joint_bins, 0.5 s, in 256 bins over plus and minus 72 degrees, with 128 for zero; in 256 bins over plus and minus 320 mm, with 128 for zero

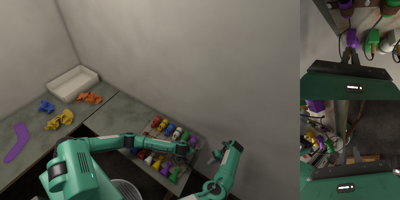R joints 92 29 -120 38 -50 103 -29, 691 -378 104, -48 22 -85, 42 -79 -45, 22. L joints 56 -14 -62 64 6 -78 57, 717 -202 81, 70 -8 -71, 12 99 0, 10. Torso joints 625. Base. Camera 154 -285 1145, 48 44 -76, 69 -73 1

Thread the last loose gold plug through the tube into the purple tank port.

128 128 128 127 128 128 128 51 126 128 127 126 126 131 129 0 128 128 128 128
